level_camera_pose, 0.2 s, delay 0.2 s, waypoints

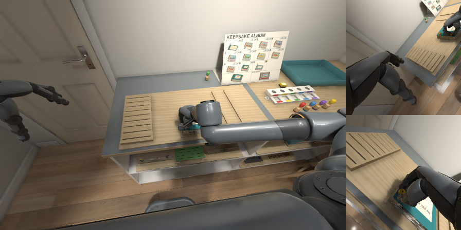R 56 499 340, -2 100 -1, -33 0 94, 14, tips 17 30 123, 25 61 125, 6 60 124, -14 43 56. L -336 266 204, -1 100 0, -21 0 -98, 96, tips 17 13 122, 29 -106 123, 6 -107 125, -18 -107 121. Base. Head -8 52. Camera 573, 0 79 62, 100 0 0
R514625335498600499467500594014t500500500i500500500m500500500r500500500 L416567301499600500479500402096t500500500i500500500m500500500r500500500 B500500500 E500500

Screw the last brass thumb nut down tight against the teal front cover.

R514625335499600499528501596001t503511497i499494498m500498500r500499501
